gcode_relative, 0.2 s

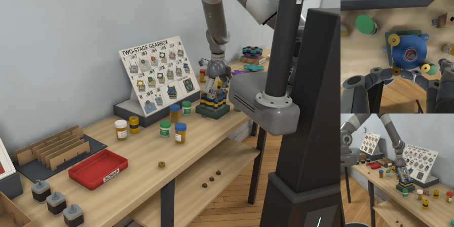R 500 20 109, 4 -9 -99, 42 -90 10, 17, tips 0 -23 158, 30 110 168, 0 17 160, -30 110 167. Base. Camera -662 644 647, 85 -29 -44, -32 -95 1

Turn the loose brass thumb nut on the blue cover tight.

G91 G1 X-0.4 Y0.0 Z0.2 A0.1 B0.0 C-24.2 S1.9
M100 (index) 0.0 -4.1 2.0
M100 (middle) 0.0 -2.1 -0.8
M100 (ring) 0.0 -3.4 1.7
